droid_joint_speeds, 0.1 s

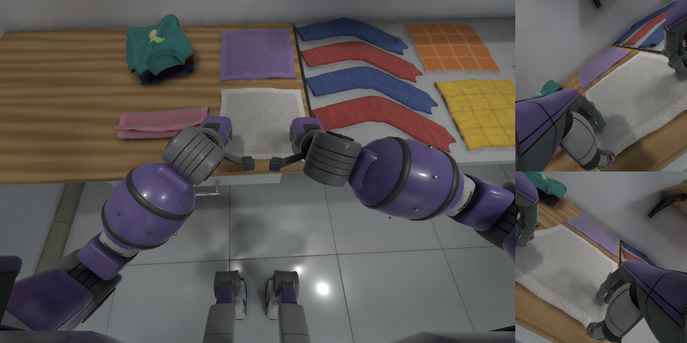R joints 60 43 -69 130 3 -86 75, 428 -96 799, 11 0 -99, 99 -1 11, 40, tips 15 19 124, 21 75 125, 4 75 126, -13 75 122. L joints 34 22 -37 128 -8 -86 42, 430 81 798, 10 0 -99, -99 1 -10, 40, tips 15 -20 125, 21 -74 125, 4 -74 125, -13 -75 122. Torso joints 406. Base. Head 0 66. Camera 155 0 1262, 41 0 -91, 0 -100 0

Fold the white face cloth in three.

[-0.02, -0.05, 0.01, -0.12, 0.06, 0.01, 0.00, 0.58, 0.000, 0.000, 0.000, 0.000, 0.000, 0.000, 0.000, 0.000, 0.000, 0.000, 0.000, 0.000, -0.01, 0.00, 0.02, -0.12, 0.06, 0.09, -0.01, 0.59, 0.000, 0.000, 0.000, 0.000, 0.000, 0.000, 0.000, 0.000, 0.000, 0.000, 0.000, 0.000, -0.001, 0.000, 0.000, 0.00, 0.00, 0.00]
